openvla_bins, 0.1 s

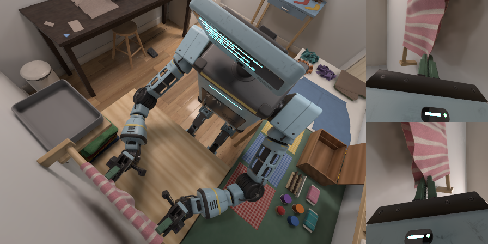R -248 184 540, -6 12 -99, 61 -78 -13, 4. L -75 334 508, -38 -14 -92, -62 77 14, 2. Base. Camera 1709, 14 -46 -87

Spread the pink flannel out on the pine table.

128 128 128 128 128 128 0 128 128 128 128 128 128 0 128 128 128
